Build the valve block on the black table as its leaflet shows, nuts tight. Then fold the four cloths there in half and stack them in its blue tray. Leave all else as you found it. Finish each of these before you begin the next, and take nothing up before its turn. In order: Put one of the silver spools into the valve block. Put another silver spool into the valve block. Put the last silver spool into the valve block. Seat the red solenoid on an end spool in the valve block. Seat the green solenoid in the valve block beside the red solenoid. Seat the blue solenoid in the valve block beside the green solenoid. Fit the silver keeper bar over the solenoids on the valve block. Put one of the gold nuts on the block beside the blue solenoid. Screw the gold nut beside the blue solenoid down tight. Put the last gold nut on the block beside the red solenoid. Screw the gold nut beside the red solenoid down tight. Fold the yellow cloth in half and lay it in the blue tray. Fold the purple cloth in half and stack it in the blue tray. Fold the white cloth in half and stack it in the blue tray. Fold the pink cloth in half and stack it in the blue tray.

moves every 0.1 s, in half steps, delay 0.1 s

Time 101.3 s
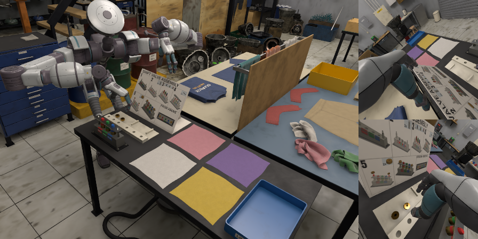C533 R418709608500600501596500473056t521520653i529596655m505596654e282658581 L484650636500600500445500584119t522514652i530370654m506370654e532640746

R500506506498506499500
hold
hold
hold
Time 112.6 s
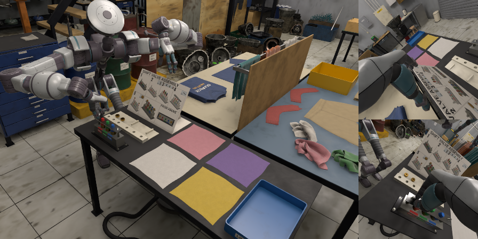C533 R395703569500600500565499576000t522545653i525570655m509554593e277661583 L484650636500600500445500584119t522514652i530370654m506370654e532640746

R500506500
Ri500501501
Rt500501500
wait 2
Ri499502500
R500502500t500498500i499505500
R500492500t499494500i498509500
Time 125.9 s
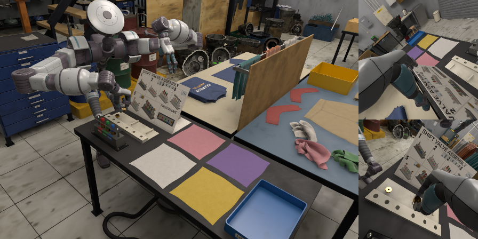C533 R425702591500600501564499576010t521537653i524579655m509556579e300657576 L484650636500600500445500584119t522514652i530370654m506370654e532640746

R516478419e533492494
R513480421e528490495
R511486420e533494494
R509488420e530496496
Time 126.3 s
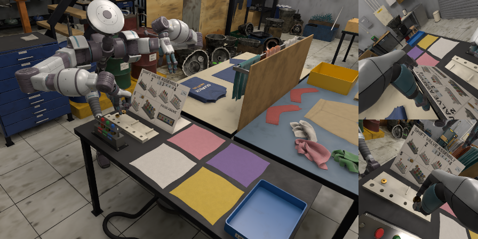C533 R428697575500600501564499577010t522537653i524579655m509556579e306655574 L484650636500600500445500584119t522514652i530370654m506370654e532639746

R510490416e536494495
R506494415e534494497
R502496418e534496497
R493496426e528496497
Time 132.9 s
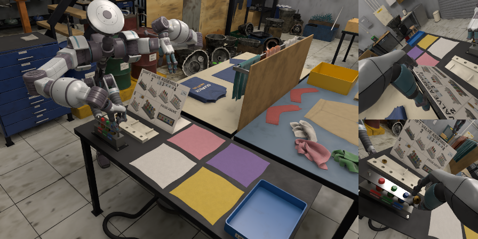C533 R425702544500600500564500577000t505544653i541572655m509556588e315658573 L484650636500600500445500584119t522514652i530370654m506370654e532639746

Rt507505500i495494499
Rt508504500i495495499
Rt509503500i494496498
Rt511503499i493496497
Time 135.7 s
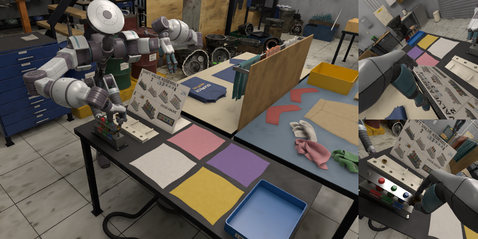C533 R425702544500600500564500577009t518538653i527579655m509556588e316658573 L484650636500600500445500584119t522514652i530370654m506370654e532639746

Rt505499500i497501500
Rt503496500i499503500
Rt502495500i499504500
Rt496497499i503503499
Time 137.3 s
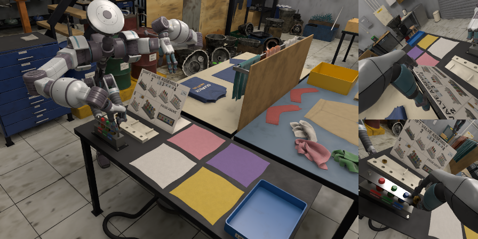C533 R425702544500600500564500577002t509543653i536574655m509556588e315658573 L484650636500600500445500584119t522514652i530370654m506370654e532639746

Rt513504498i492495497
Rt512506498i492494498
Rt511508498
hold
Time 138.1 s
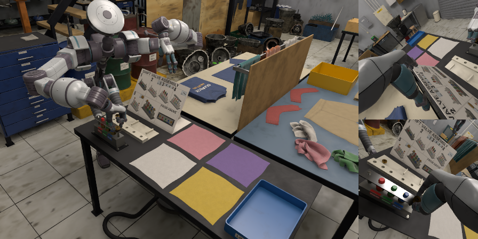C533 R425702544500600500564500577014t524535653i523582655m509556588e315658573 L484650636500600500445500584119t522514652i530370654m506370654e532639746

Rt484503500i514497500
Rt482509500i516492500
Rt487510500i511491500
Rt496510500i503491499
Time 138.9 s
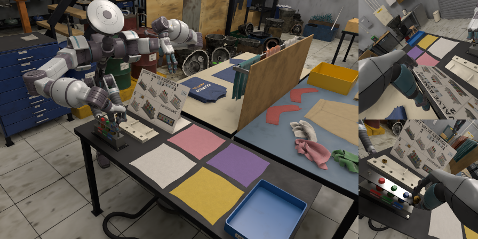C533 R425702544500600500564500577000t506545653i540572655m509556588e315658573 L484650636500600500445500584119t522514652i530370654m506370654e532639746

Rt509503500i495495498
Rt510503499i493496498
Rt512503498i492496497
Rt513504498i492495497
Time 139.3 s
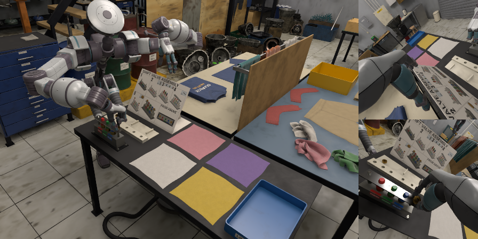C533 R425702544500600500564500577004t510542654i535576656m509556588e315658573 L484650636500600500445500584119t522514652i530370654m506370654e532639746

Rt513505498i493494497
Rt512507498i494493498
Ri496492498
Rt504499500i497501500
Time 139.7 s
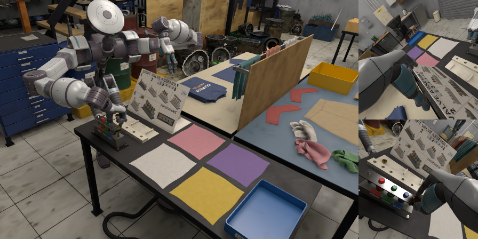C533 R425703544500600500564500577010t521537653i525579655m509556588e316658573 L484650636500600500445500584119t522514652i530370654m506370654e532639746

Rt502496500i498503500
Rt501495500i499504500
Rt495497500i504502500
Rt487501500i512499500
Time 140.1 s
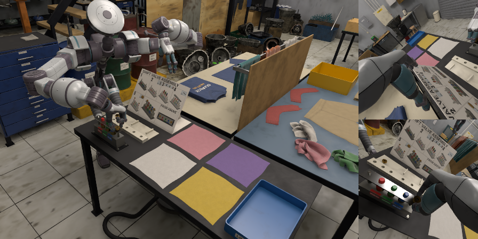C533 R425702544500600500564500577016t524533654i523583655m509556588e315658573 L484650636500600500445500584119t522514652i530370654m506370654e532639746

Rt482507500i517494500
Rt484510500i515491500
Rt493510499i507491499
Rt502510499i499491498
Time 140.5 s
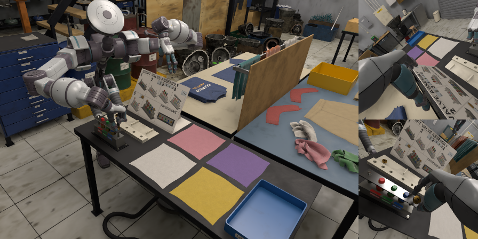C533 R425702544500600500564500577006t504540654i542576656m509556588e315658573 L484650636500600500445500584119t522514652i530370654m506370654e532639746

Rt507509499i494491498
Rt508505500
Rt508504500i495494499
Rt508503500i495495498
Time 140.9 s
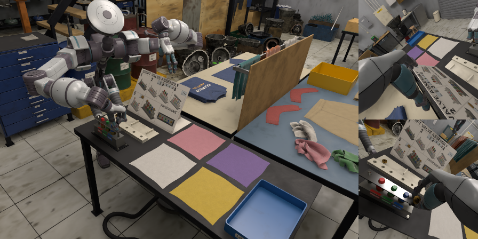C533 R425702544500600500564500577000t506545653i539572655m509556588e315658573 L483650636500600500445500584119t522514652i530370654m506370654e532639746

Rt510503499i494496497
Rt511503499i493496498
Rt512504498i492496497
Rt513505498i492495498
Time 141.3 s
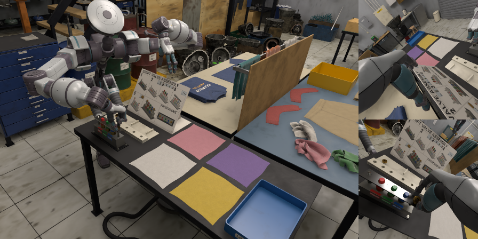C533 R425703544500600500564500577005t511541653i533577655m509556588e315658573 L484650636500600500445500584119t522514652i530370654m506370654e532639746

Rt512506498i493493498
Rt510507498i495492498
Rt506500500i497500500
Rt503497500i498502500
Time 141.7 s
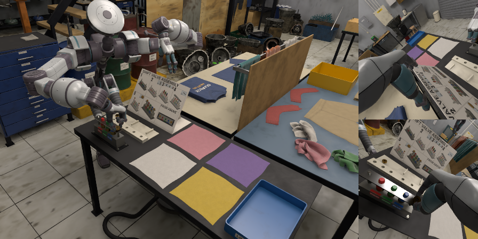C533 R425702544500600500564500577010t522537654i524579655m509556588e315658573 L484650636500600500445500584119t522514652i530370654m506370654e532639746

Rt502496500i499504500
R500502500t498496499i502503499
Rt490499500i509501500
Rt483505500i515496500
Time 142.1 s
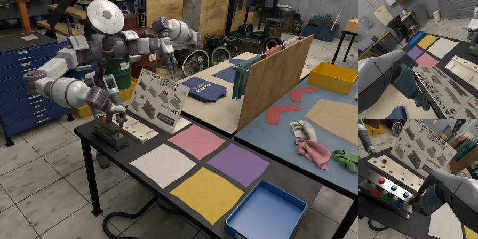C533 R425703544500600500564500577016t523533653i524583655m509556588e315658573 L484650636500600500445500584119t522514652i530370654m506370654e532639746

Rt482509500i516492500
Rt489510500i510491500
Rt499509500i502491499
Rt506510499i496491498
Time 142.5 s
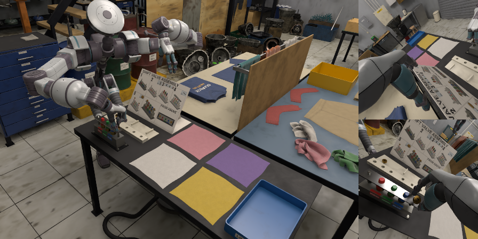C533 R425703544500600500564500577004t503541654i542575655m509556588e315658573 L484650636500600500445500584119t522514652i530370654m506370654e532639746

Rt508509499i494491498
Rt507505500i495494499
Rt508504500
Rt509503499i495495497
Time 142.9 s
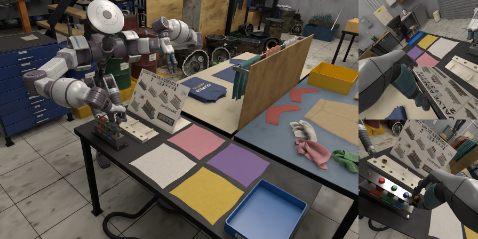C533 R425703544500600500564500577000t507545654i538573656m509556588e315658573 L484650636500600500445500584119t522514652i530370654m506370654e532639746

Rt510503498i493496497
Rt512503498i492496497
Rt513504499i492495498
Rt513506499i493494498
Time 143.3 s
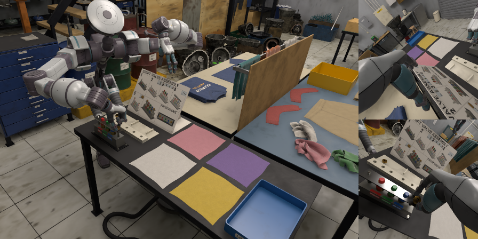C533 R425703544500600500564500577007t513539653i532577655m509556588e315658573 L484650636500600500445500584119t522514652i530370654m506370654e532639746

Rt511507498i494493498
Rt509508498
Rt504499499i497501499
Rt502496500i499504500
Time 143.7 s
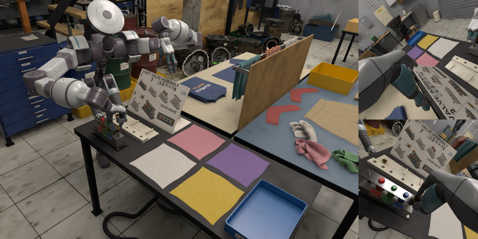C533 R425703544500600500564500577010t523537654i524579655m509556588e315658573 L484650636500600500445500584119t522514652i530370654m506370654e532639746

Rt500496500i500504500
Rt493498500i506502500
Rt486502500i513498500
Rt482507500i517493500
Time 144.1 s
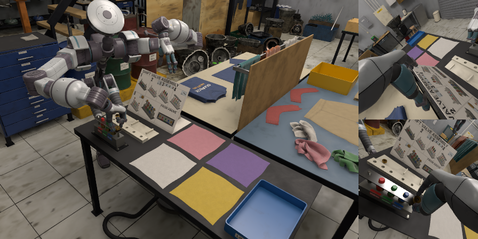C533 R425703544500600500564500577016t520533654i527583655m509556588e315658573 L484650636500600500445500584119t522514652i530370654m506370654e532639746

Rt486510500i513491500
Rt495510499i505491499
Rt503510499i497491498
Rt507509499i494491498
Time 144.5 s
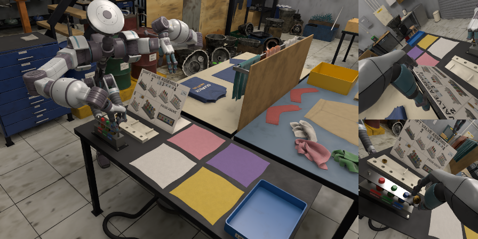C533 R425703544500600500564500577000t504544653i542573655m509556588e315658573 L484650636500600500445500584119t522514652i530370654m506370654e532639746

Rt508505500i495494499
hold
Rt508504500i496495498
Rt509503499i495495497
Rt510503499i494496498
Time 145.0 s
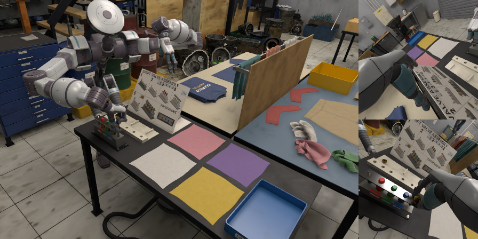C533 R425703544500600500564500577000t507544654i538573656m509556588e315658573 L484650636500600500445500584119t522514652i530370654m506370654e532639746

Rt510504499i494495498
Rt510505499i494495498
Rt510505499i495494498
Rt509506498i495494497
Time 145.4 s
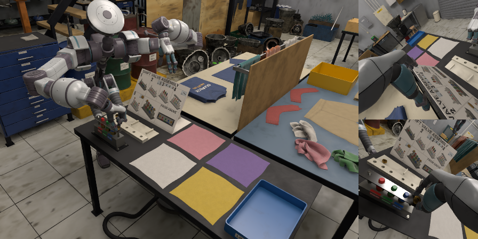C533 R425703544500600500564500577006t512540654i532577656m509556588e315658573 L484650636500600500445500584119t522514652i530370654m506370654e532639746

Rt504499499i498501499
Rt501497500i500503500
Rt500496500i502504500
Rt497498500i504502500
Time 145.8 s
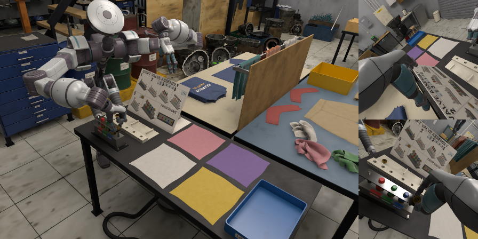C533 R425703544500600500564500577011t517537653i529580655m509556588e315658573 L484650636500600500445500584119t522514652i530370654m506370654e532639746

Rt492501500i507499500
Rt488505500i510494500
Rt489508500i510492500
Rt495508500i505493500
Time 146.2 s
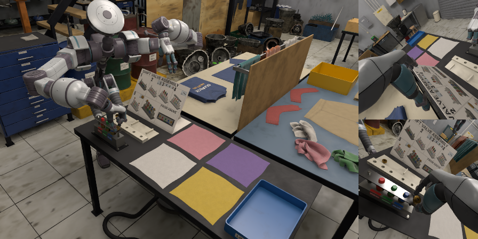C533 R425703544500600500564500577011t509536654i537580655m509556588e315658573 L484650636500600500445500584119t522514652i530370654m506370654e532639746

Rt502509500i499493499
Rt507509499i494491498
Rt507508499i494491498
Rt507504500i496495499
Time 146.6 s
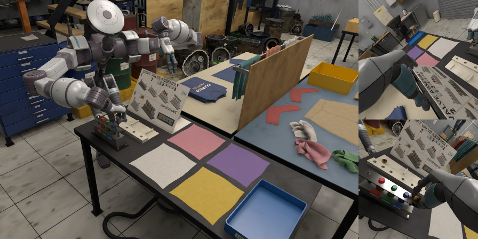C533 R425703544500600500564500577000t506546654i540571655m509556588e315658573 L484650636500600500445500584119t522514652i530370654m506370654e532639746

hold
hold
Rt507504500i497495498
hold
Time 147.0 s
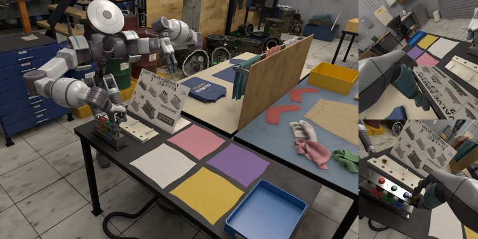C533 R425703544500600500564500577000t507545654i538572655m509556588e315658573 L484650636500600500445500584119t522514652i530370654m506370654e532639746

Rt507504499
Rt507504499i497495498
hold
Ri497495498
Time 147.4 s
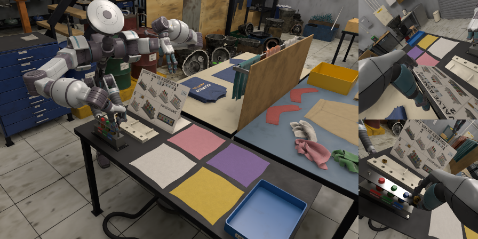C533 R425703544500600500564500577001t508543653i537573655m509556588e316658573 L484650636500600500445500584119t522514652i530370654m506370654e532639746

Rt503504499i499496498
Rt499500500i502500500
Rt496497500i503503500
Rt499495500i501504500
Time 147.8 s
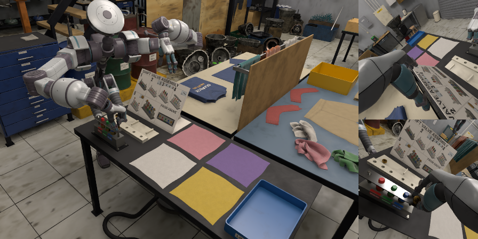C533 R425703544500600500564500577002t508542653i537574655m509556588e316658573 L484650636500600500445500584119t522514652i530370654m506370654e532639746

Rt504493500i495506500
Rt511493500i489507500
Rt514494500i487506500
Rt499501500i501499500
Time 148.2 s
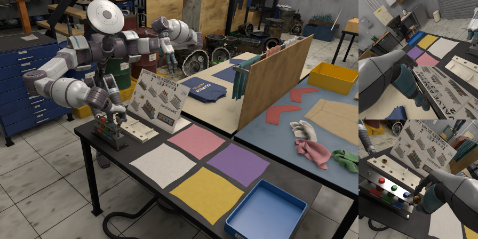C533 R425703544500600500564500577012t512536653i533581655m509556588e315658573 L483650636500600500445500584119t522514652i530370654m506370654e532639746

Rt501500500i498500500m500499503
Rt503499500i496501500m500499505
hold
Rt504503500i495499500
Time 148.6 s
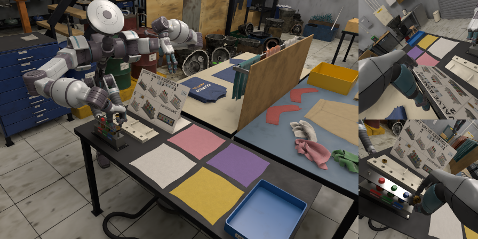C533 R425703544500600500564500577014t517534653i527583655m509555590e315658573 L484650636500600500445500584119t522514652i530370654m506370654e532639746

Rt501506500i498495500
Rt501506500i500493500
Rt501501500i501493500
Rt501503499i501496499
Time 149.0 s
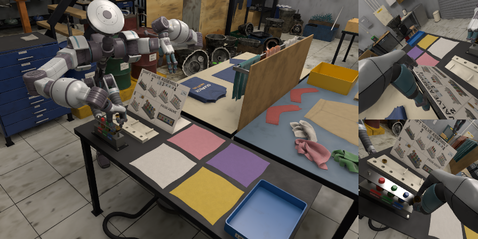C533 R425703544500600500564500577011t521537654i523581656m509555592e315658573 L484650636500600500445500584119t522514652i530370654m506370654e532639746

Rt501507498i501493498m500499497
Rt501510497i501492497m500499496
hold
Rt500509498i501491498m500500496
